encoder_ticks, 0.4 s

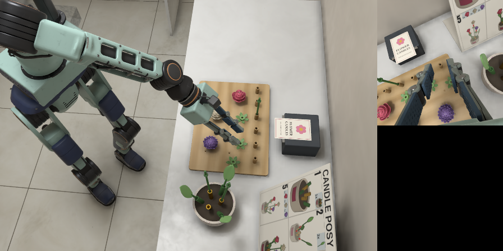R joints 23 46 48 111 63 -23 93, 651 168 192, 63 22 -74, 33 -94 1, 30. Torso joints 420. Camera 916 -268 1162, -35 34 -87, 78 62 -7
2315,2567,2591,3315,2763,1786,3102,30,420

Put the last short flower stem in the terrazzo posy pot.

2250,2662,2640,3327,2624,1687,3199,30,420
